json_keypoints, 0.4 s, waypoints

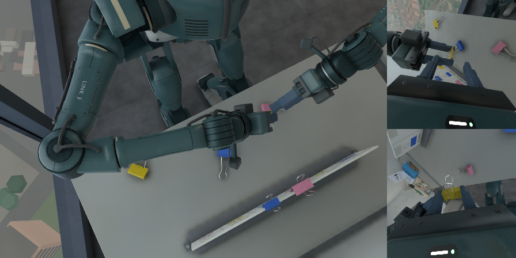R 376 -2 186, -1 71 -71, -45 -64 -63, 40. L 374 41 222, 0 -71 -71, 0 71 -71, 60. Base. Camera 495 -271 1003, -21 12 -97, 47 88 1
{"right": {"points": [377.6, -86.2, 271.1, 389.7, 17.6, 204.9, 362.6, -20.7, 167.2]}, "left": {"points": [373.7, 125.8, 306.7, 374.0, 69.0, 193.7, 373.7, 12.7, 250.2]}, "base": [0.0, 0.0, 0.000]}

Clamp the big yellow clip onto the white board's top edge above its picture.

{"right": {"points": [377.9, -86.3, 270.8, 364.1, 14.4, 202.0, 388.1, -17.0, 170.1]}, "left": {"points": [373.7, 125.6, 306.5, 374.0, 71.6, 190.7, 373.7, 9.6, 252.9]}, "base": [0.0, 0.1, 0.000]}
